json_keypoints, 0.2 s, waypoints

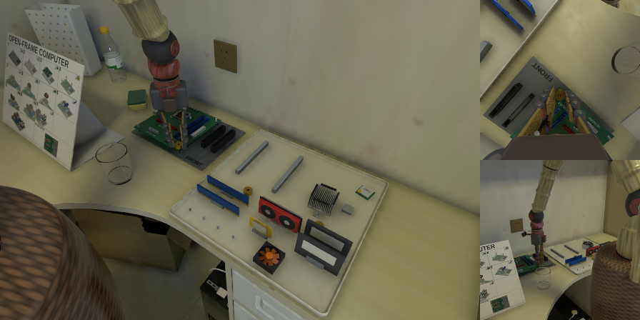R 592 -35 833, -1 0 -100, -45 89 1, 22. Base. Camera -2 -407 1379, 70 21 -68, 29 -96 0
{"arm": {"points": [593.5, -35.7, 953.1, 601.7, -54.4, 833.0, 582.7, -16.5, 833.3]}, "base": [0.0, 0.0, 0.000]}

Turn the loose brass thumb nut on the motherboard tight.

{"arm": {"points": [591.7, -36.0, 953.5, 595.3, -64.6, 833.5, 587.2, -7.5, 833.5]}, "base": [0.0, -0.1, 0.000]}
